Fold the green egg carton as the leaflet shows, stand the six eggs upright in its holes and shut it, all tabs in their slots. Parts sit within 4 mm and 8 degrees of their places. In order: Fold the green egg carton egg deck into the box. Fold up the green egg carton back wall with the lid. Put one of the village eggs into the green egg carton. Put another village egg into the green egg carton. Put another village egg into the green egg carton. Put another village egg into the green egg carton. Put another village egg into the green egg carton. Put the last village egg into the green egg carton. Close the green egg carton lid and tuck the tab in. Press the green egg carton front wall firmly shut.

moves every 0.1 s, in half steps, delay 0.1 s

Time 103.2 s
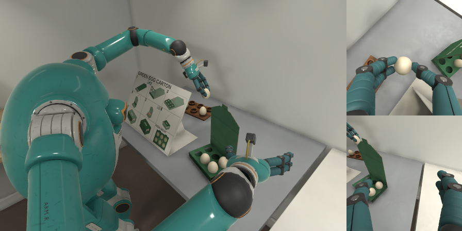C533 R552598350552536578585485450126t500425645i512574647m488574646e457597273 L534609465550586486476499403028t500521645i512478646m488475647e451553525

L503448403503498503500e553462435
L494456399506498502500
L485464398508496501500
L474478400506496500500
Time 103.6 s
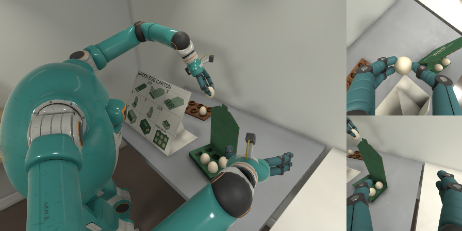C533 R552598350552536578585485450126t500425645i512574647m488574646e457597273 L535598444548587490478501402028t500521645i512479646m488475647e463546511

L465492401504496500500
L459516405501494498500
L463540413500492496500
L480566428498492495500
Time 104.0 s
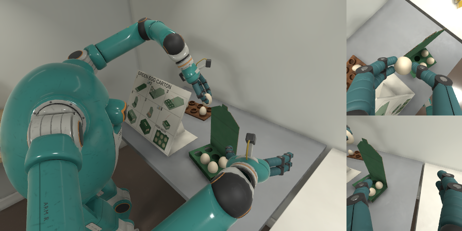C533 R552598350552536578585485450126t500425645i512574647m488574646e457597273 L527596423549587495482504402028t500521645i512479646m488475647e471542495

L501584442495492496500e531538448
L520594458495494496500e527550457
L532596472496496494500e524558464
L538600478495496496500
